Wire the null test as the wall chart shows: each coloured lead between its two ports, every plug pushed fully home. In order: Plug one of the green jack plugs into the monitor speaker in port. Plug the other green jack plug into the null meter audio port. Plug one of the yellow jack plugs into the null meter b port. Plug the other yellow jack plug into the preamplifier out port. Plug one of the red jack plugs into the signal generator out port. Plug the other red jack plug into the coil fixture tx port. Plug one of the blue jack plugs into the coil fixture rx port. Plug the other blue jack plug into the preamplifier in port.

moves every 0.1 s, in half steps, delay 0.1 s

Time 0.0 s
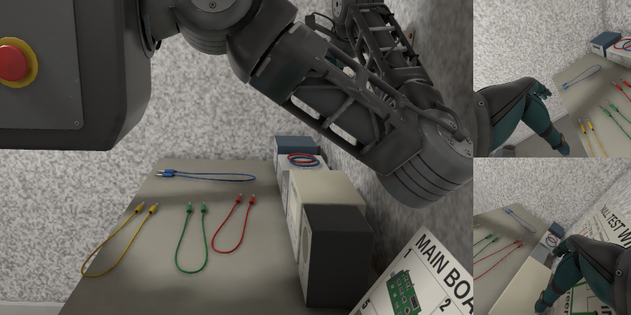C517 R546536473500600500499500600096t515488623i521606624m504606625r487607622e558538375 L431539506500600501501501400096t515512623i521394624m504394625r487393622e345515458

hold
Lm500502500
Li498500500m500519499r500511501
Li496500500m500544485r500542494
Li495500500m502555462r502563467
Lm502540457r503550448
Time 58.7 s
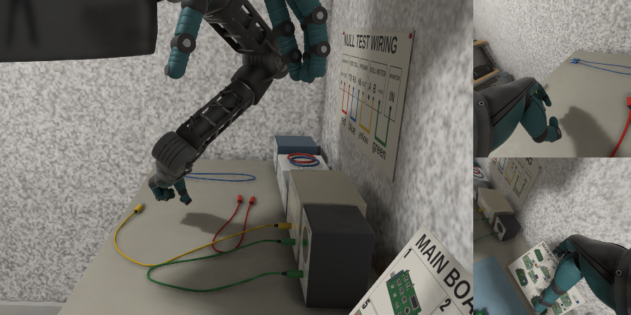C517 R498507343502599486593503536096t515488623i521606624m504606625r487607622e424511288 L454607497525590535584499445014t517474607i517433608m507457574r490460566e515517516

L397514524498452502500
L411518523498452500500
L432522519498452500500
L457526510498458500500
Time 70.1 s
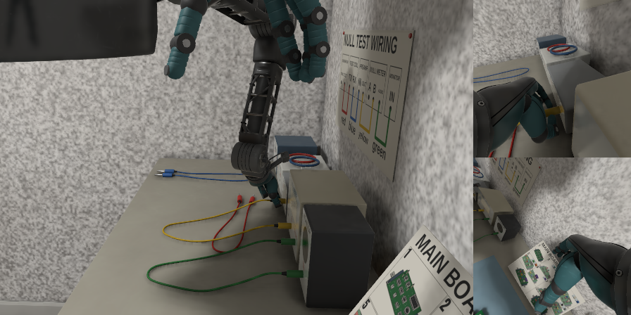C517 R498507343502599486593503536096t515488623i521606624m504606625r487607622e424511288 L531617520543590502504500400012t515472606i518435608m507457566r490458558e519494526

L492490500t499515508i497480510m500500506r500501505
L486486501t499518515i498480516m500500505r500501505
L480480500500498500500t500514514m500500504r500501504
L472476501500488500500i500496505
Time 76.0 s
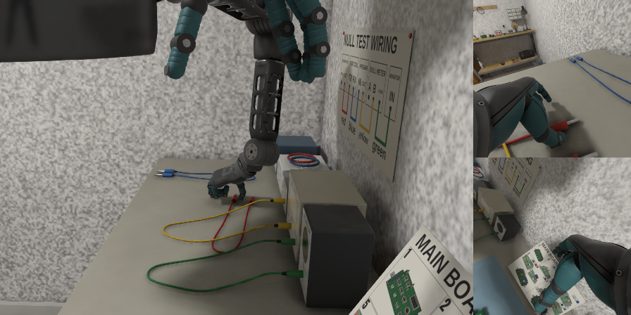C517 R498507343502599486593503536096t515488623i521606624m504606625r487607622e424511288 L493620537506591542599500487047t515496623i515411624m507456574r490460566e517491528

L474500503
L476500504
L490498502
L506498499t500498498i500502496
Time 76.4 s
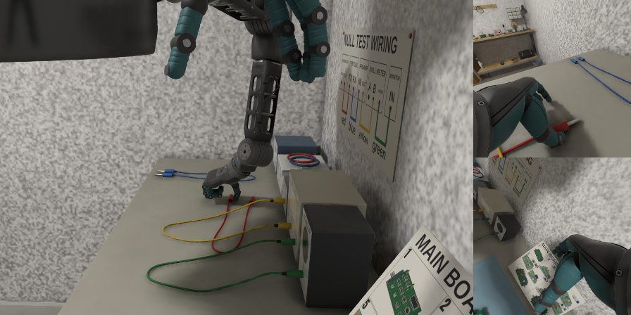C517 R498507343502599486593503536096t515488623i521606624m504606625r487607622e424511288 L488620538506591542599500487047t515496623i515411624m507456574r490460566e516491528

L516496497t500496500i500503500
L516496497t501489501i501510500m500500498r500500498
L514498499t500498497i500503494m500500501r500500501
L511502502t500499493r500500501
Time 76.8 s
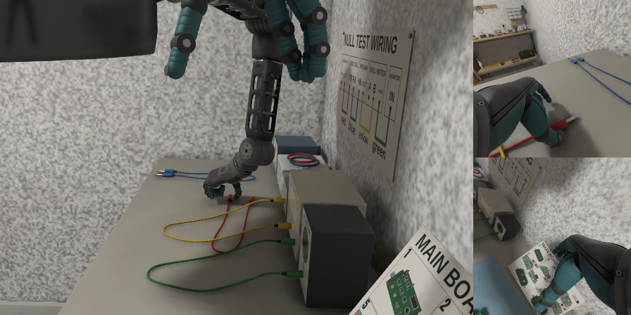C517 R498507343502599486593503536096t515488623i521606624m504606625r487607622e424511288 L491620538506591542599500487037t515489623i516418623m507456573r490460565e517491528

L509504504i499498492
L509506502t500498492i500502493
L509506502t500496492i500504493
L507504503t501495492i501504494
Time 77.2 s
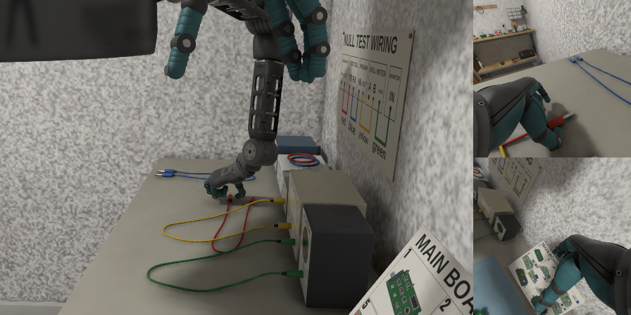C517 R498507343502599486593503536096t515488623i521606624m504606625r487607622e424511288 L492621538506591542599500487036t515489613i515419612m507456574r490460566e517491528

L505502503t501496495i501504497
L504502501t501496497i501504499
L504502501t500495499i500504500e507502495
L506504499t500497499m500500499
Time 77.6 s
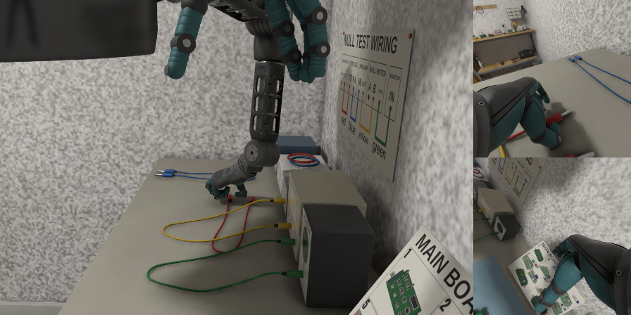C517 R498507343502599486593503536096t515488623i521606624m504606625r487607622e424511288 L493621539506591542599500487027t516483607i516425607m507456575r490460566e517492527

L506506499t500491498i501508497m500500497r500500498
L502508500t501497500i501505500m499500500r500501500
L502508498t501498501i501504501
L502508498i500501502m500500502r500500501
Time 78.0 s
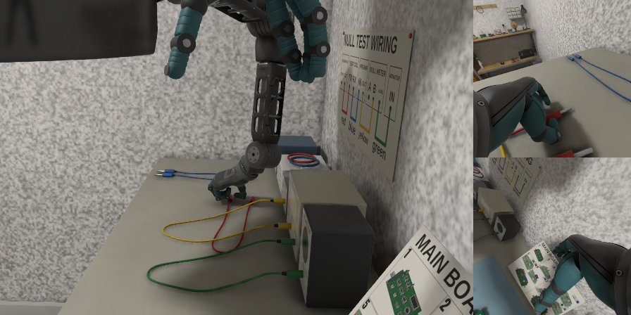C517 R498507343502599486593503536096t515488623i521606624m504606625r487607622e424511288 L494622539506591542599500487018t517476606i517431607m506456573r490460565e518493526

Lt500497500
Lt500499499i500502499
L500500500t500495498i501507497m500500497r500500498
Lt500499500i500502500m500500499r500500499
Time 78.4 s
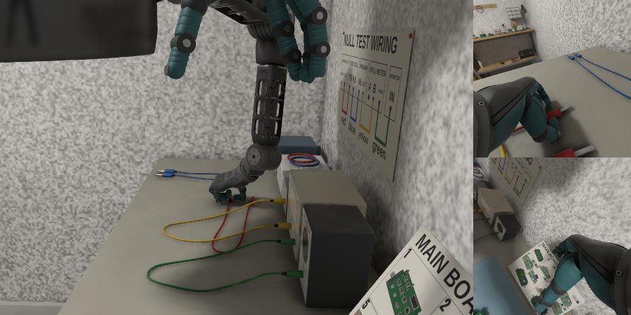C517 R498507343502599486593503536096t515488623i521606624m504606625r487607622e424511288 L494623538506591542599500487014t517474606i518434607m506456574r490460566e518494526

L500500500500498500500t500496499i500503499m500500498r500500498
L504506499500492500500t500501501i499496502m500500502r500500501
L508510499500484500500
L506512497500484500500
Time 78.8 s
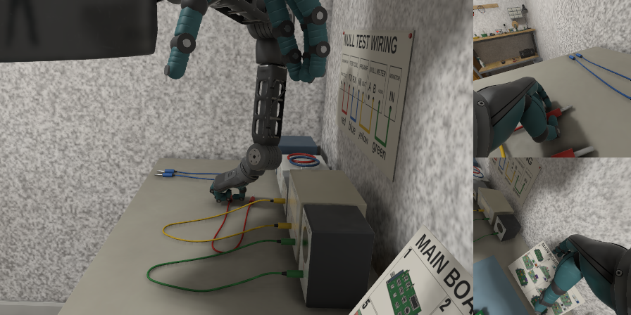C517 R498507343502599486593503536096t515488623i521606624m504606625r487607622e424511288 L495624538504591542600500491012t517472606i517434607m506457573r490460565e518494526

L502508500500488500500i500499500
L500506500500494500500
hold
hold
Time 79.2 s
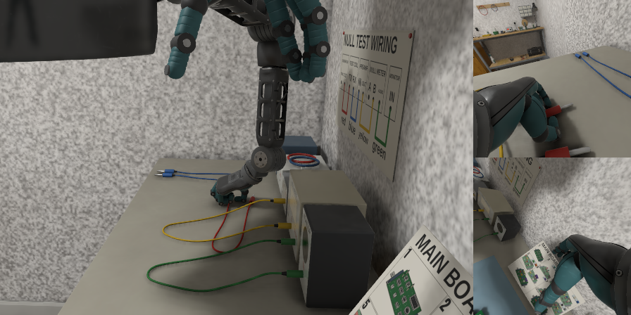C517 R498507343502599486593503536096t515488623i521606624m504606625r487607622e424511288 L495625538501591542600500498014t517473606i517433608m506456574r490460566e518495526

Lt500496501i500505500
hold
hold
Lt500497500i501505500
